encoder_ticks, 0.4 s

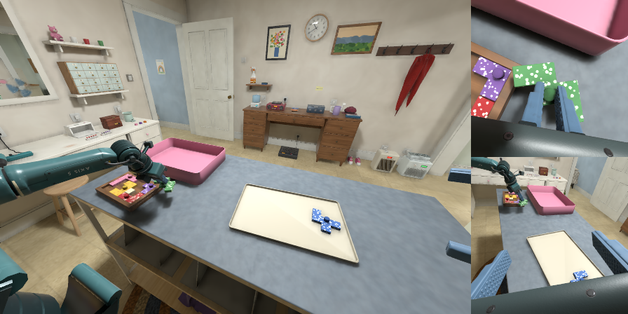R joints 16 70 13 134 120 -54 137, 363 -176 324, 39 88 -28, 88 -28 38, 110. L joints 107 91 -113 103 -105 57 26, 465 514 91, 50 9 -86, 17 -99 0, 16. Torso joints 376. Base. Camera 113 36 481, 80 35 -48, 40 -92 0
2230,2841,2198,3569,3411,1430,3605,110,3270,3083,765,3222,855,2696,2348,16,376,0,0,2048

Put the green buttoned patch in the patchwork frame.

2230,2842,2197,3569,3410,1431,3606,110,3252,3103,787,2994,1133,2680,1814,7,376,0,0,2048
